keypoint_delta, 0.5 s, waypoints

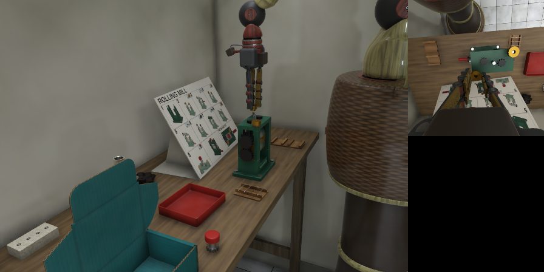R 152 265 1082, 1 100 -1, -52 0 -85, 26. Camera 490, -2 33 94, 100 5 0

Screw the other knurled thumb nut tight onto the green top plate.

R501509499494501492505501511
